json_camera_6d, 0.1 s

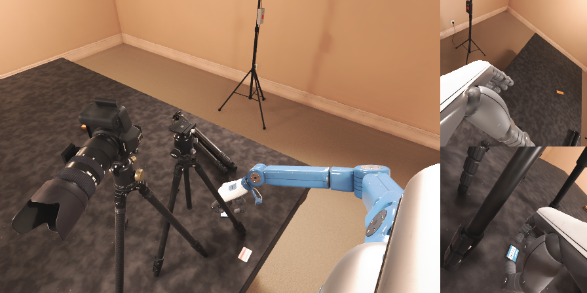R 41 321 1385, 0 76 64, -100 -2 1, 27, tips 23 32 156, 23 101 156, 9 62 105, -14 57 94, -31 55 85. L -520 -4 427, 19 -10 98, 92 -32 -21, 136, tips 21 15 175, 30 -148 177, 6 -149 178, -18 -150 173, -40 -147 146. Camera 1980, 1 -76 -65
{"right": {"position": [0.041, 0.321, 1.385], "rotation": [-0.020, 0.645, -0.764, -1.000, -0.017, 0.013], "gripper": 0.027, "thumb": [0.023, 0.032, 0.156], "index": [0.023, 0.101, 0.156], "middle": [0.009, 0.062, 0.105], "ring": [-0.014, 0.057, 0.094], "little": [-0.031, 0.055, 0.085]}, "left": {"position": [-0.520, -0.004, 0.427], "rotation": [-0.334, -0.942, -0.031, 0.924, -0.321, -0.209], "gripper": 0.136, "thumb": [0.021, 0.015, 0.175], "index": [0.030, -0.148, 0.177], "middle": [0.006, -0.149, 0.178], "ring": [-0.018, -0.150, 0.173], "little": [-0.040, -0.147, 0.146]}}

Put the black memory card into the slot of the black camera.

{"right": {"position": [0.036, 0.328, 1.388], "rotation": [-0.038, 0.650, -0.759, -0.999, -0.028, 0.025], "gripper": 0.027, "thumb": [0.024, 0.032, 0.155], "index": [0.023, 0.101, 0.156], "middle": [0.009, 0.062, 0.105], "ring": [-0.014, 0.057, 0.093], "little": [-0.030, 0.055, 0.085]}, "left": {"position": [-0.520, -0.004, 0.427], "rotation": [-0.334, -0.942, -0.032, 0.924, -0.320, -0.209], "gripper": 0.136, "thumb": [0.021, 0.015, 0.175], "index": [0.030, -0.148, 0.177], "middle": [0.006, -0.149, 0.178], "ring": [-0.018, -0.150, 0.173], "little": [-0.040, -0.147, 0.146]}}
